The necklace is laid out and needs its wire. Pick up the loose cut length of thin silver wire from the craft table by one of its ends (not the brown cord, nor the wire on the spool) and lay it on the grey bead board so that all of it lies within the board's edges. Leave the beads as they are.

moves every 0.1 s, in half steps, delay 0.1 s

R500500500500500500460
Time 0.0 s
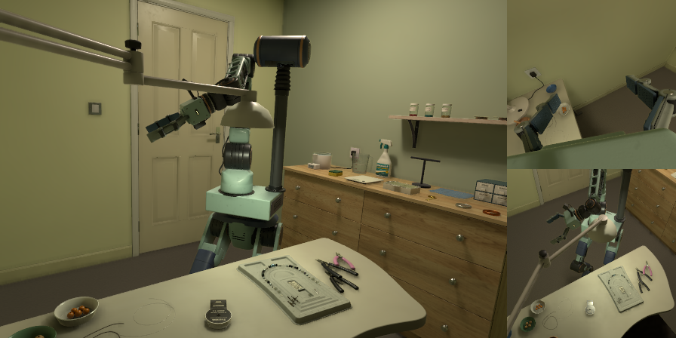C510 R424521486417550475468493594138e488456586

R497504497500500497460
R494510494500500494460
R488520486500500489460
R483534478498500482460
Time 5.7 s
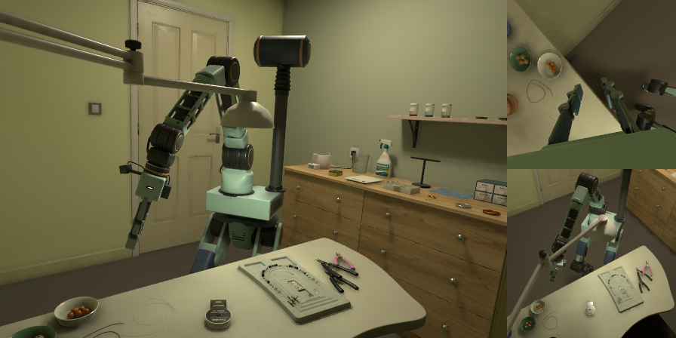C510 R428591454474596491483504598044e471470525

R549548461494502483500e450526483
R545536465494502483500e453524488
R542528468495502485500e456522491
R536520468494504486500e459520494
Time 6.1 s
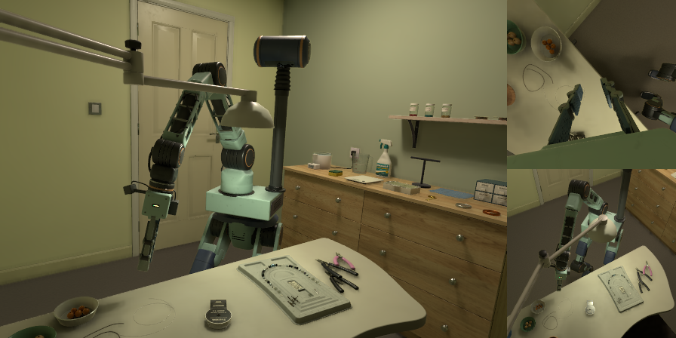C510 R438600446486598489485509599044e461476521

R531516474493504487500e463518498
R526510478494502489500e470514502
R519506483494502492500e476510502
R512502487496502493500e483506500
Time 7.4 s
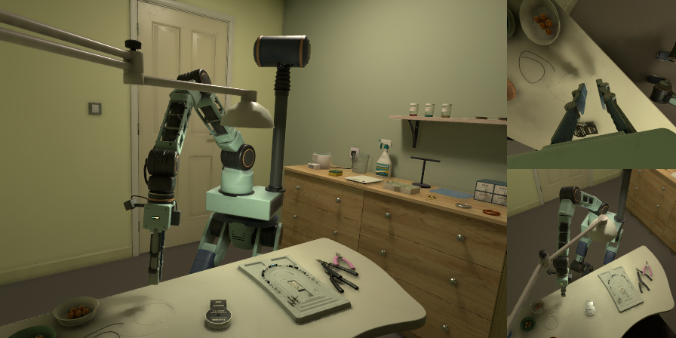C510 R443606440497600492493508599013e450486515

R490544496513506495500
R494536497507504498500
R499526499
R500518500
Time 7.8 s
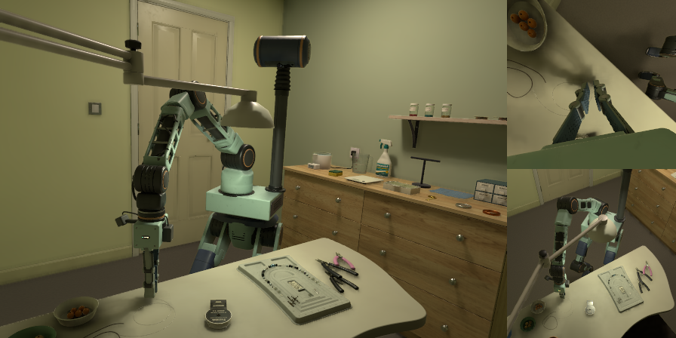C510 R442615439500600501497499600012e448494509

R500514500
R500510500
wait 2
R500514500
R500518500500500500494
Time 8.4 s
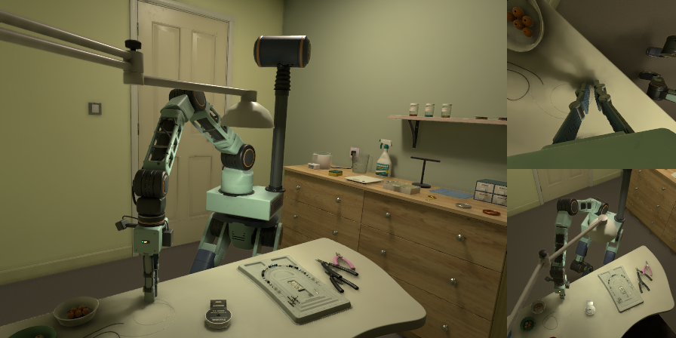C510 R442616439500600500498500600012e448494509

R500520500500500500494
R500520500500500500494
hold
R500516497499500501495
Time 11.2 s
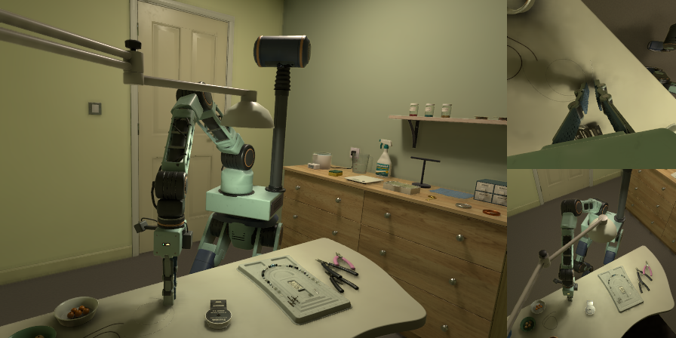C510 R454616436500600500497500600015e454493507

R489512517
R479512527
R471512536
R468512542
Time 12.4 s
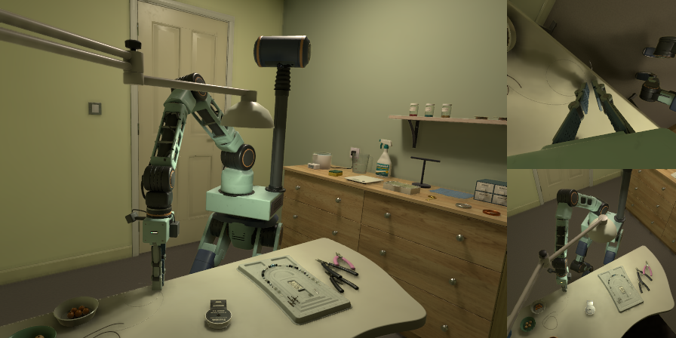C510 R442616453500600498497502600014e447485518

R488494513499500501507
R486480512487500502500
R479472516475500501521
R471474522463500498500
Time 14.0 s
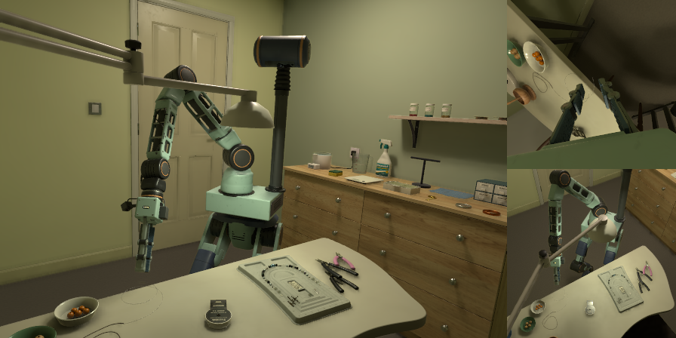C510 R429611463502588453499547588035e433478547

R494540483500506503500
R495534485500506503500
R498524487
R498512496
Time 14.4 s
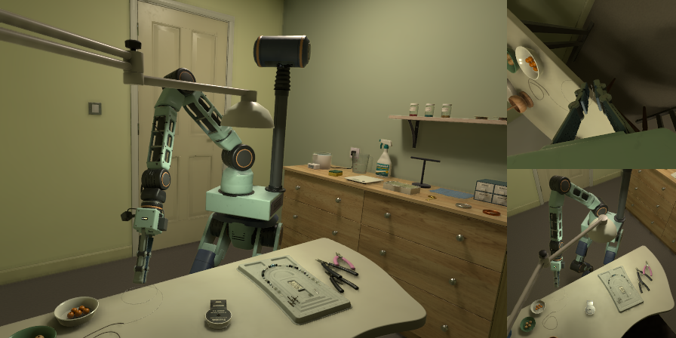C510 R428619459498588453502547588014e435481535

hold
R500500500
hold
R500500500500500500486
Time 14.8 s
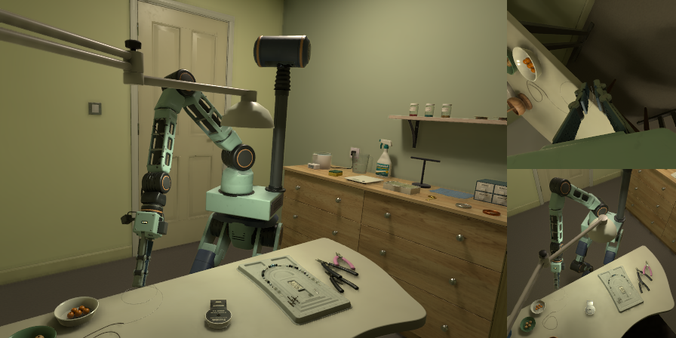C510 R427620459498588453502547588014e435482535

hold
hold
hold
hold
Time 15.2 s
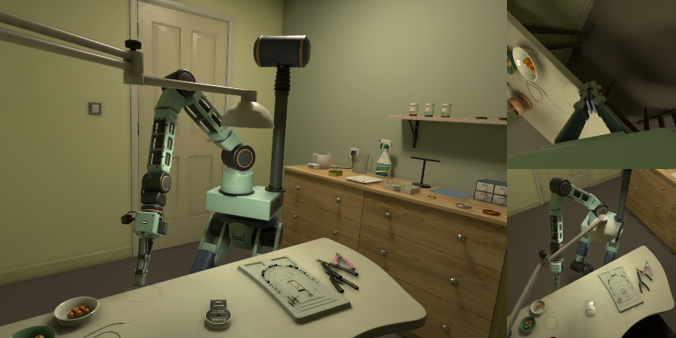C510 R428620459498588453502547588000e435482535

hold
hold
R500494503
R500486503
R500472503
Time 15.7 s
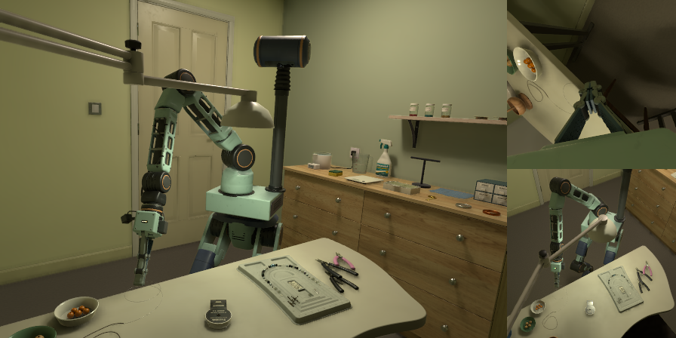C510 R428619459498588453502547588000e435481535

R500462503
R500458500
R500458497
R498468496
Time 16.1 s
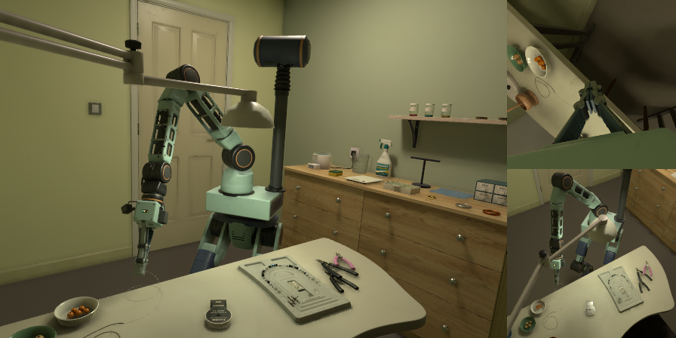C510 R428610459498588453501547588000e438476542

R500482497
R500492497
hold
hold
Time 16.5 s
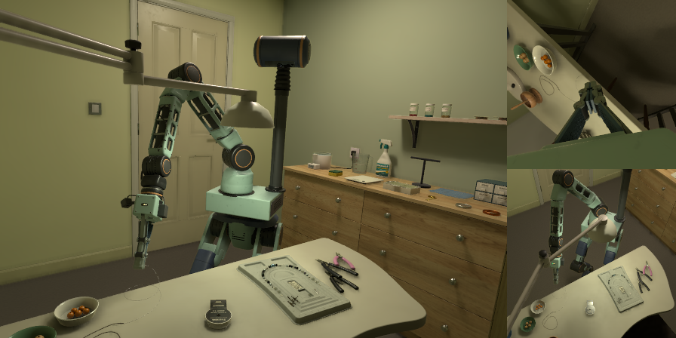C510 R427607459498588453502547588000e439475544

hold
hold
R504496496
R512488484501498499500
R522474471501494499500
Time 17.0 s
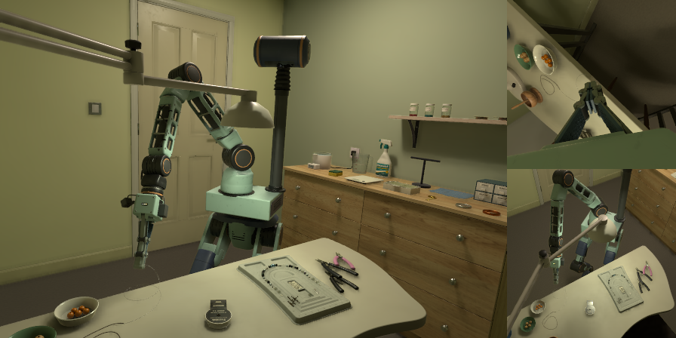C510 R428607458498588453501547588000e439475544

R529462464501494496500
R532450461501494496500
R533442463501492496500e499494516
R535432461501492496500e492498523
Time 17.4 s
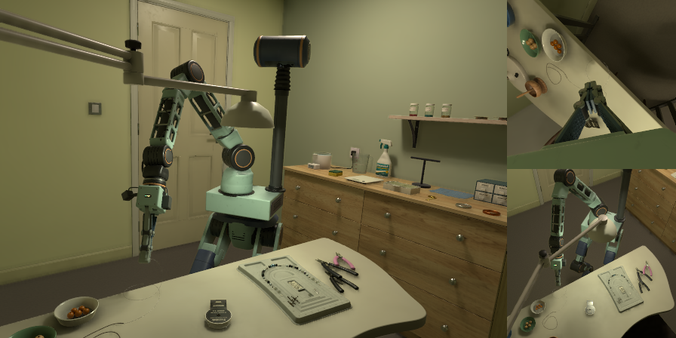C510 R435597450503589454498546589000e441473544

R530424465501494496500e489498526
R532412467500494494500e488498527
R529402472500494494500e485500530
R526396481503494494500e484502531
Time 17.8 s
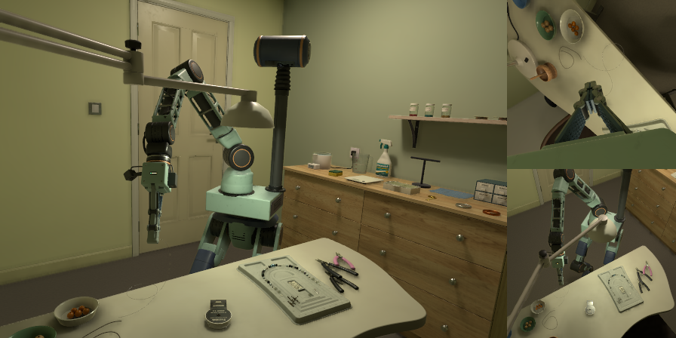C510 R442579443508589455495545589000e439472550

R522384488503494494500e482504533
R518376498501496493500e481506534
R514372508501498493500e481506534
R510370518501498493500e481508532
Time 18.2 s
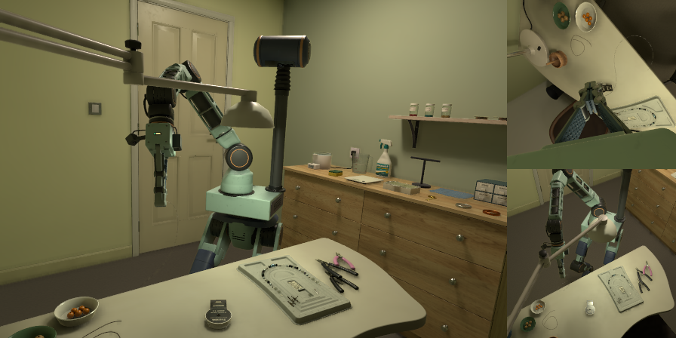C510 R447549442513590457494544590000e435473559

R506370528503498494500e482510530
R502378538503500494500e485508527
R502384544503502494500e486508526
R498398545503502494500e489506520
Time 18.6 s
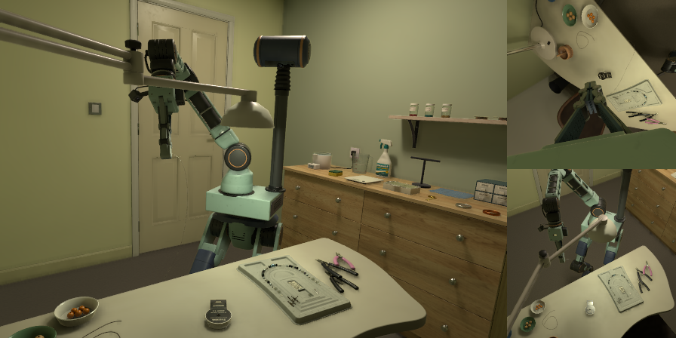C510 R448522450516590459496542590000e432474565

R498412545503502494500e492506517
R498432542e492504514
R498450531503500497500e495504509
R499466521e497502503
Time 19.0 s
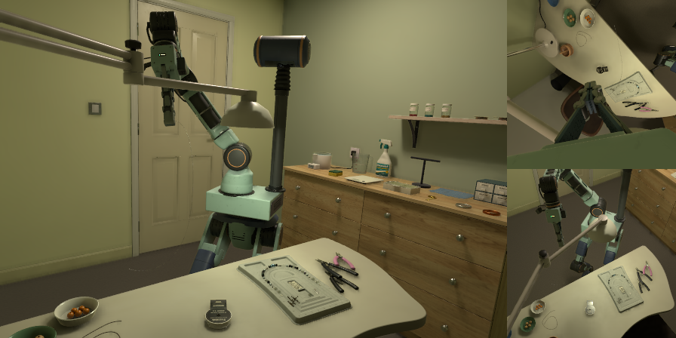C510 R447505459518590459498541591000e431474569

R499486510501500499500
hold
hold
hold
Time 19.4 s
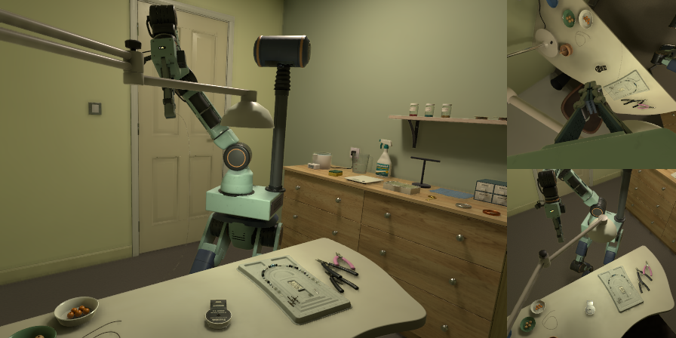C510 R447503461518590460498541591000e431475569

hold
hold
hold
hold
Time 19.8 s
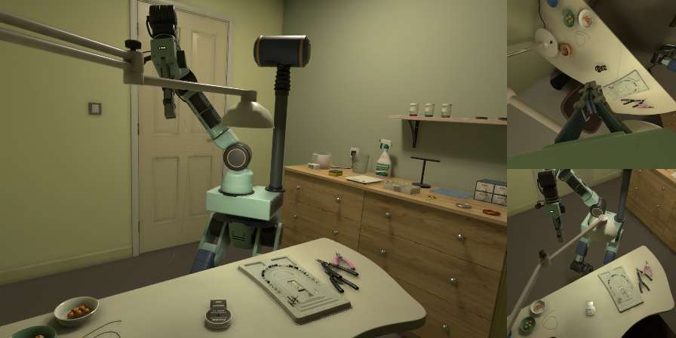C510 R447503461518590460498541591000e431475569

hold
hold
hold
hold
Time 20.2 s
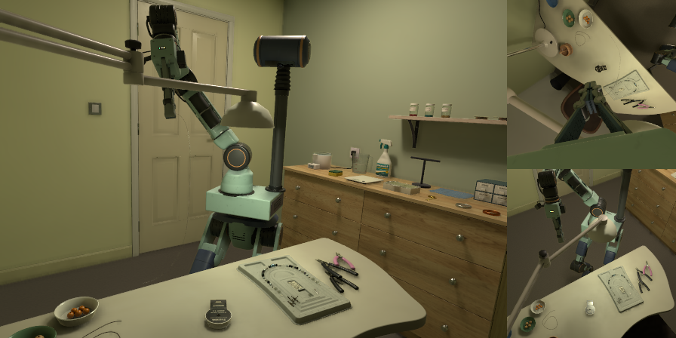C510 R447503460518590460498541591000e431475569

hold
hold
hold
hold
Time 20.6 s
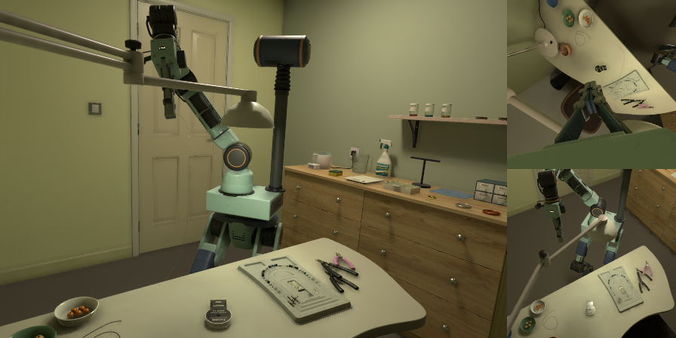C510 R447503460518590460498541591000e431475569

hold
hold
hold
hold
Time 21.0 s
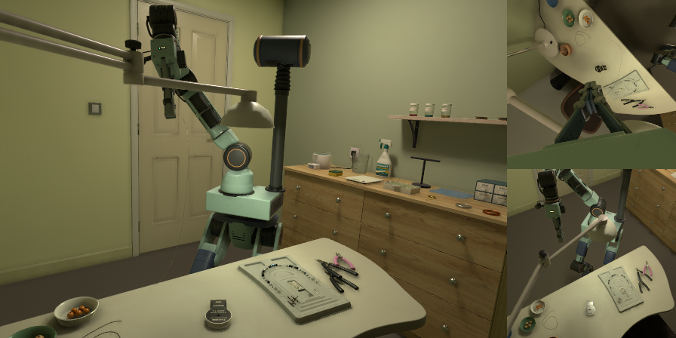C510 R447503460518590460498541591000e431475569

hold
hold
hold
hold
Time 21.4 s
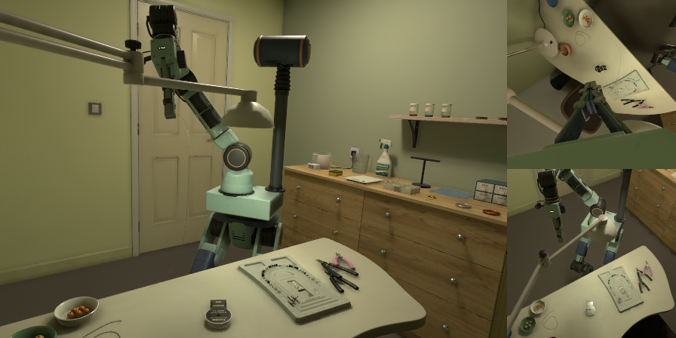C510 R447503460518590460498541591000e431475569

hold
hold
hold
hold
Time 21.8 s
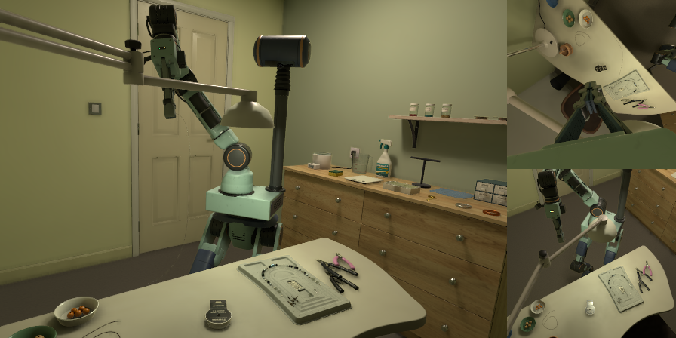C510 R447503460518590460498541591000e431475569

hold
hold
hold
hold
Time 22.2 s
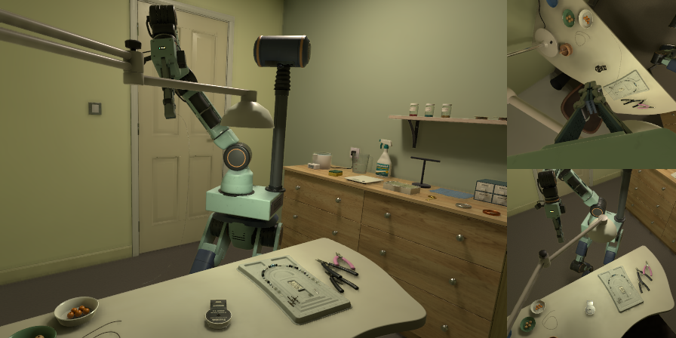C510 R447503460518590460498541591000e431475569

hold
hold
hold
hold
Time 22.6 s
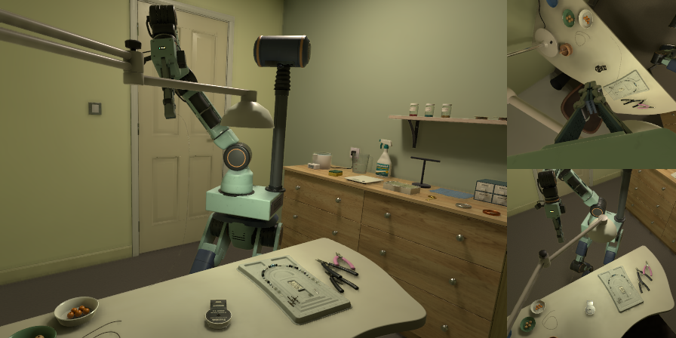C510 R447503460518590460498541591000e431475569

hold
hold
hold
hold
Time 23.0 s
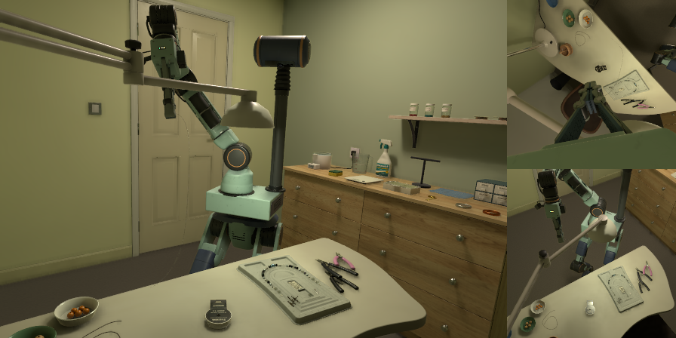C510 R447503460518590460498541591000e431475569

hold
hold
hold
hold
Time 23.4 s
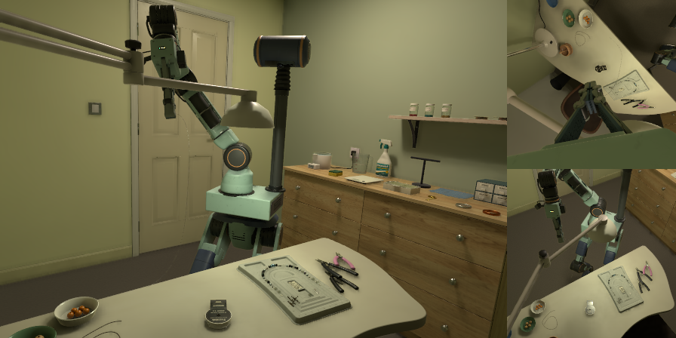C510 R447503460518590460498541591000e431475569

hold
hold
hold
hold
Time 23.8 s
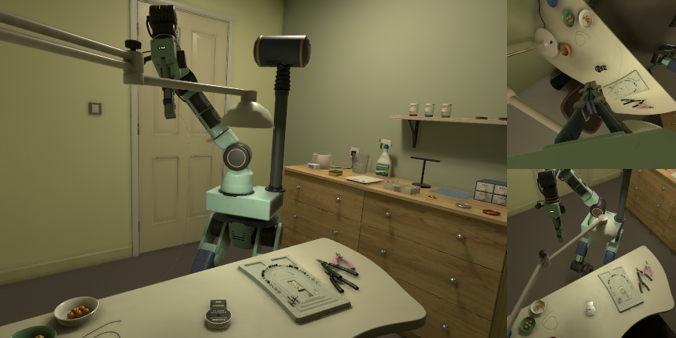C510 R447503460518590460498541591000e431475569

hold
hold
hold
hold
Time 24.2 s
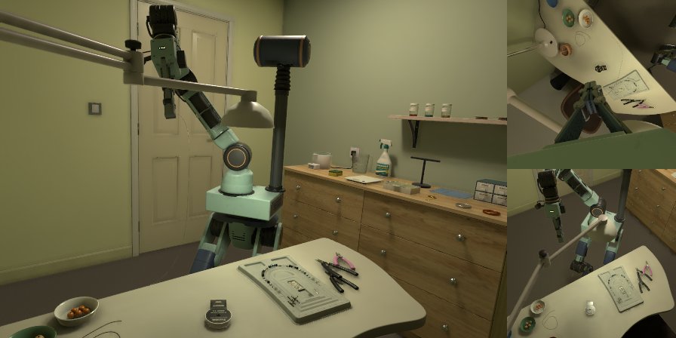C510 R447503460518590460498541591000e431475569

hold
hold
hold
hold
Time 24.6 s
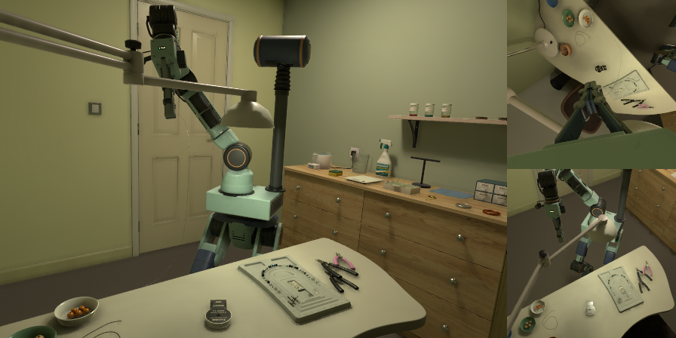C510 R447503460518590460498541591000e431475569

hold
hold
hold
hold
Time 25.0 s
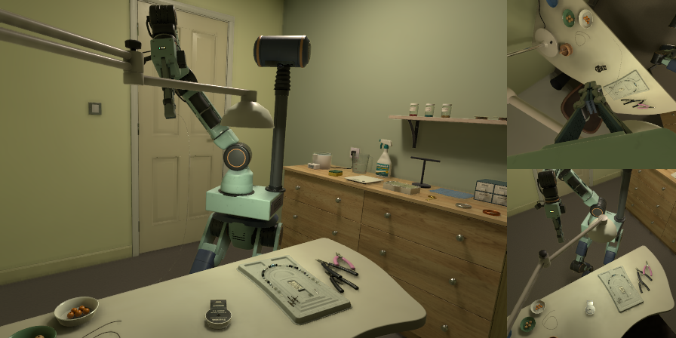C510 R447503460518590460498541591000e431475569

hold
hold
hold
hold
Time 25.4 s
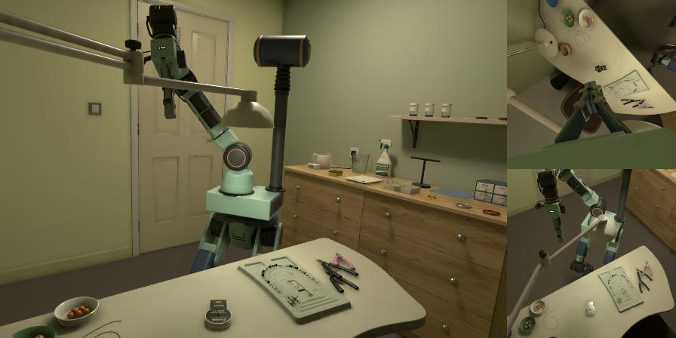C510 R447503460518590460498541591000e431475569

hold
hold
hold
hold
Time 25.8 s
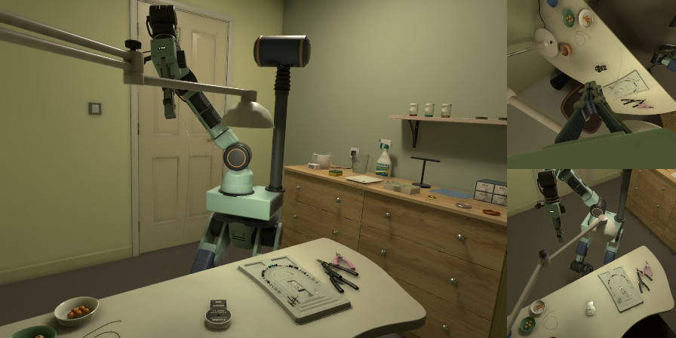C510 R447503460518590460498541591000e431475569

R501500501
R499498507
R497494514500500497500
R495492528500498497500
R491490544501496499500
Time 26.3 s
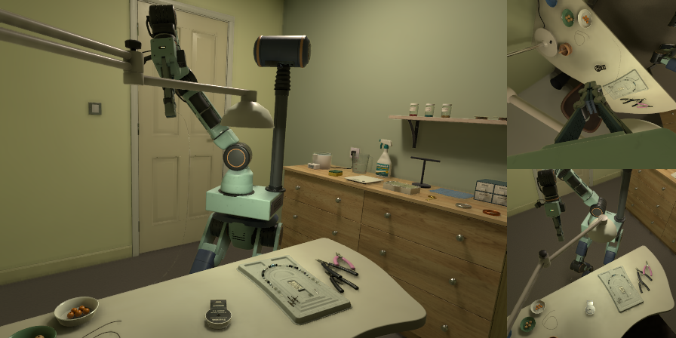C510 R447502463519590460499541591000e431475571

R491486561503494497500
R494482572504492493500
R502480588507490493500
R511480593507490493500
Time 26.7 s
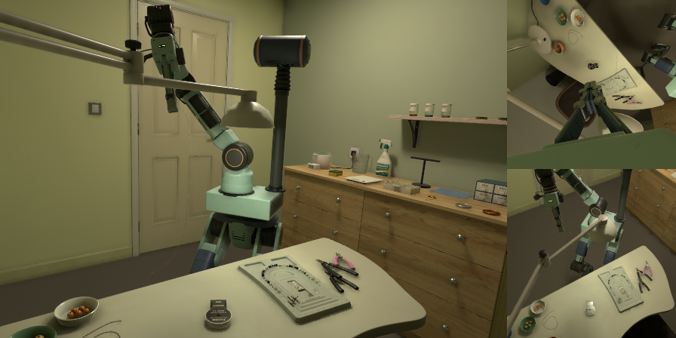C510 R445498480525590463495539592000e428477582

R525480596510488490500
R533482595513484490500
R544486590514484491500e512502537
R556488584514484488500e525490538
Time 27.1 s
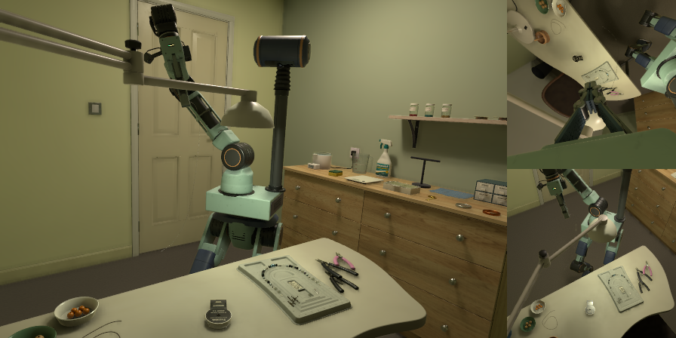C510 R450495498533590471489534593000e427480590

R571490576515482487500e518492525
R579492565517482488500e507498510
R587494553517480488500e504496498
R594492543517480485500e505492491
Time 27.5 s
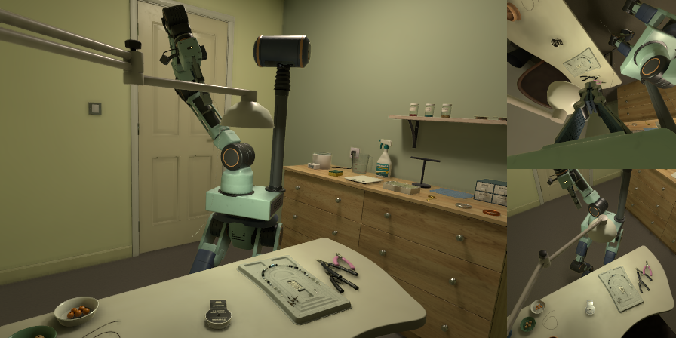C510 R465492514542589485479526594000e431479597

R598494530517482485500
R604494519517482488500
R606494505515482490500e516474460
R603494494514484488500e513476446
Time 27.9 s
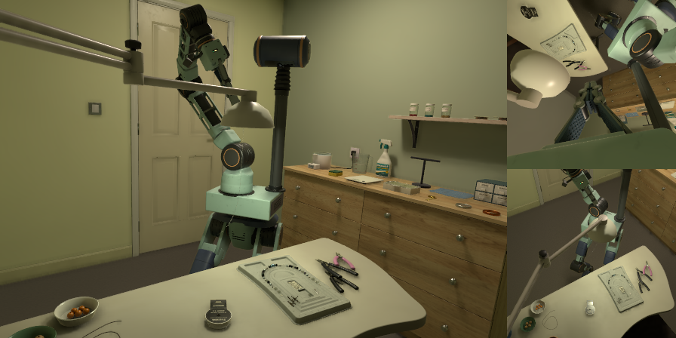C510 R489491521551586503467516593000e434474592

R599492481514486488500
R597490468513488490500
R597490457510488493500
R589490450508490494500e556462429
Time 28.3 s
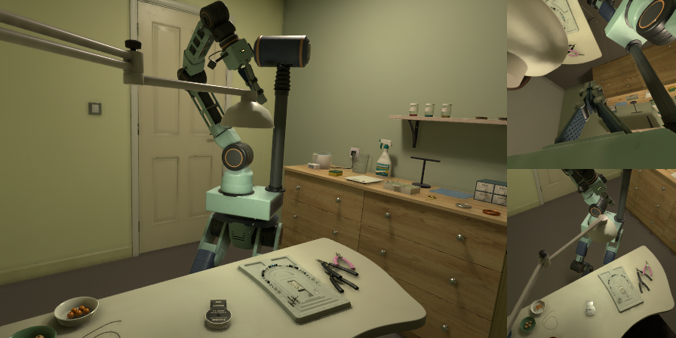C510 R511489515555582517458509590000e441468576

R579488443508492494500e568464432
R572486439507492496500e572470431
R561486439504494496500e571478435
R550488442503496497500e560486441
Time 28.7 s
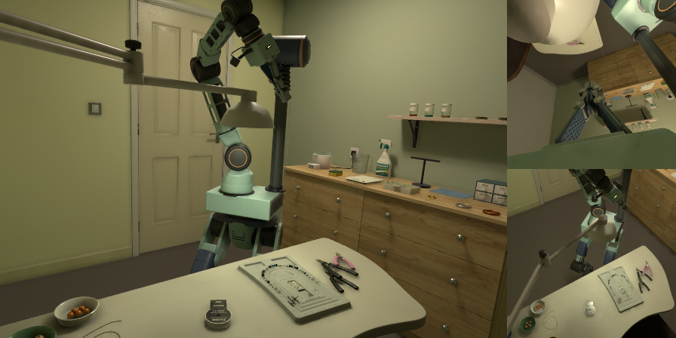C510 R525486504555579525453505588000e453462564

R540488450501496499500
R533488454
R525492463500500500500
R519494471500500500500
